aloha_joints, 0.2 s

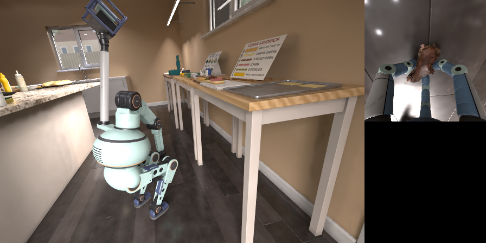R joints -21 113 44 -49 14 137, 327 152 18, 3 -9 -100, 37 -93 10, 32, tips 0 -27 146, 18 12 145, -19 13 145. Torso joints 10. Base. Camera -550 -905 1028, 71 63 -32, 64 -76 -9
[-0.362, 1.979, 0.771, -0.855, 0.248, 2.387, 0.22, 0.000, -0.027, 0.146, 0.018, 0.012, 0.145, -0.019, 0.013, 0.145, 0.010, 0.000, 0.000, 0.000]

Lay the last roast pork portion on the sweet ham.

[-0.372, 1.973, 0.781, -0.921, 0.262, 2.461, 0.11, 0.000, -0.020, 0.144, 0.013, 0.008, 0.143, -0.015, 0.009, 0.143, 0.010, 0.000, 0.000, 0.000]
